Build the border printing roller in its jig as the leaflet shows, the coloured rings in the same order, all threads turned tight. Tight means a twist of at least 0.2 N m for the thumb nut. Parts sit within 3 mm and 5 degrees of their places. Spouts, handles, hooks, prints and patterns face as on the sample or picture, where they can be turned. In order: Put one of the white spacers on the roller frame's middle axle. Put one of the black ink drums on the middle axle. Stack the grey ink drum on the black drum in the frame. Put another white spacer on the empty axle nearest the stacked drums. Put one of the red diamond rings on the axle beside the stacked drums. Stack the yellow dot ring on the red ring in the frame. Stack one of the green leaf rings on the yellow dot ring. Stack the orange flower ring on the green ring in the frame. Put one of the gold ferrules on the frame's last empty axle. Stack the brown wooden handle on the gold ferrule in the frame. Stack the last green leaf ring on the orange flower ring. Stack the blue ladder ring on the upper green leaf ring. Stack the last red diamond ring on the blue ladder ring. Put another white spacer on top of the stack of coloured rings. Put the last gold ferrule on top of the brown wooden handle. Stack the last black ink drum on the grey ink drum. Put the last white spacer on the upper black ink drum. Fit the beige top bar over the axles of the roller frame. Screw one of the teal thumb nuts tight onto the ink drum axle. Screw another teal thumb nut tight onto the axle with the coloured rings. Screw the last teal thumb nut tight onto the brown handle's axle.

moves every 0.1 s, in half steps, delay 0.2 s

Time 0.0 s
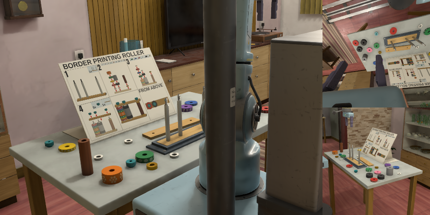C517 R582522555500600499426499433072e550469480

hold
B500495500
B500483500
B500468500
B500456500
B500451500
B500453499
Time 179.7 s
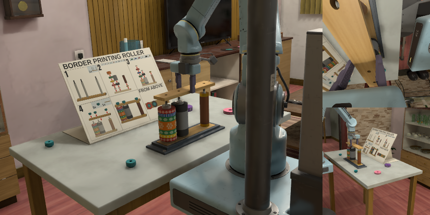C517 R523578545500600499568499427051e563469504

R500518500
R500510500
hold
R500500500
hold
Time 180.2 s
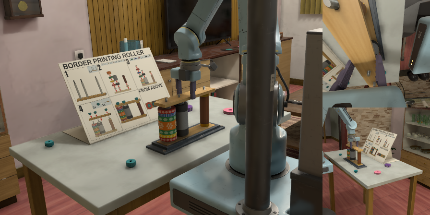C517 R523582545500600499568499427051e563471508

hold
R500500500500500500513
hold
hold
hold
hold
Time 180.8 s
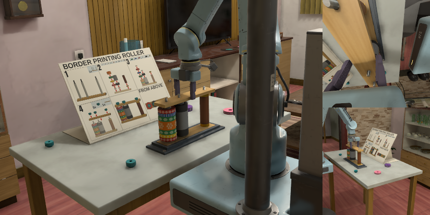C517 R523582545500600499568499427064e563471508

hold
R504498496
R511496493
R520486506
R530476523
R547466539500496500500
R564460548500492500500
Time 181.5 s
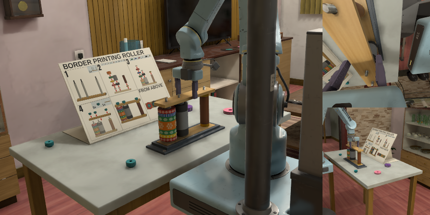C517 R526580546500600499568500427064e564469505

R578466548500486502500e536498485
R586478542500482502500e541502494
R591498535500480500500
R592516527500476498500
R596530523500474498500
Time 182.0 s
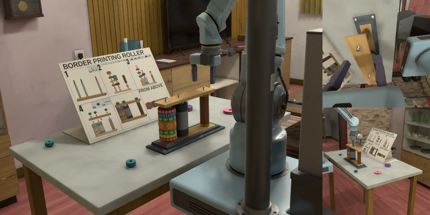C517 R546572558499600499576501435064e574469502

R594540521500476500500
R581554518500476500500
R571568517500476500500
R553580515500478498500
R535586513500480498500
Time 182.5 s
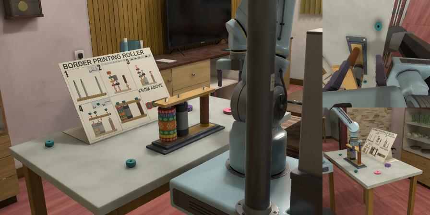C517 R570583564499600499589501455064e590476510

R517574508502484500500
R510556505502488500500
R504538504
R500526504500496500500
R500518502
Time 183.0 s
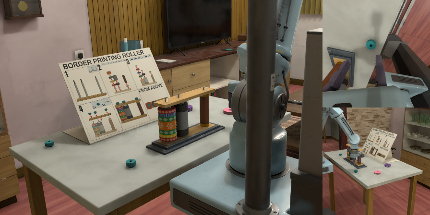C517 R577603567499600499595501469064e596486524

R500512500500498500500
R500506500
hold
hold
hold
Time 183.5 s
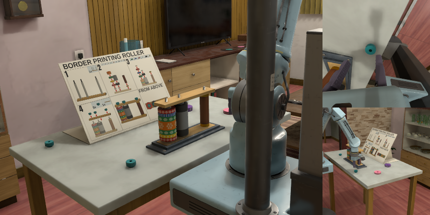C517 R577607567499600499596501471064e597487526

hold
R500516500500500500474
R500532500
R500540500
R500540500
R500532500
R500524500
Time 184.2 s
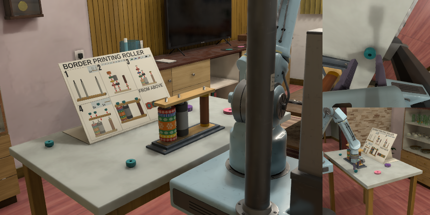C517 R577613567499600499596501470038e596492532

hold
R500504500
hold
hold
R500500500500500500484
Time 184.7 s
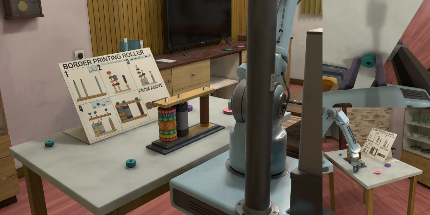C517 R577618567499600499596501470038e596494535

hold
hold
hold
hold
hold
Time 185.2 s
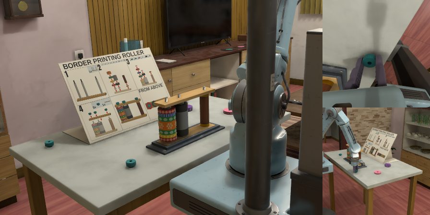C517 R577618567499600499596501470028e596494535

R500498500500500500493
hold
R500500500
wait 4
R497484494
R492464483
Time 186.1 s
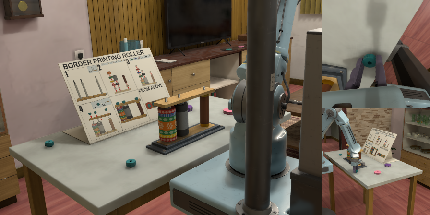C517 R577618567499600499596501470028e596494535

R483442472
R475428467
R465422463500500500500
R456424460
R439430460500500500500e460454432
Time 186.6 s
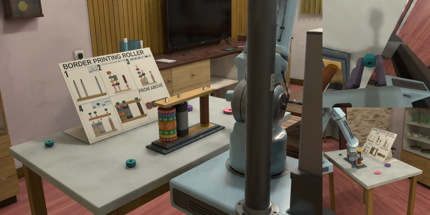C517 R573604561499600500596501471028e592482520

R429440465e455464444
R423446469e450468451
R419446468
R419448468
R418446470
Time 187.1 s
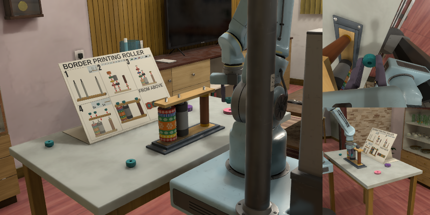C517 R555586551500600500596500471028e578471504

R418448472
R418452474
R427464481
R439474486
R456486494
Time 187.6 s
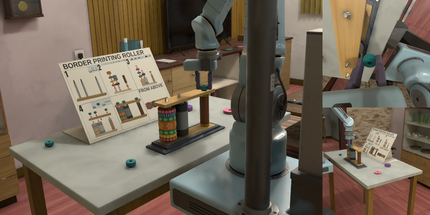C517 R533572543500600500596500471028e564466491

R472498497
R482504502
R488504503
hold
hold
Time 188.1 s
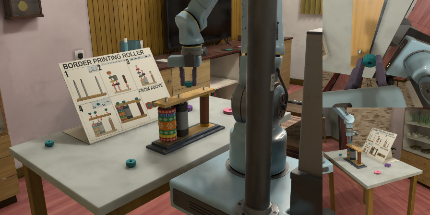C517 R523570541500600500596500471028e564466494

R500500500
hold
hold
R496500502500490500500
R489502505500478500500
R483502510500464500500
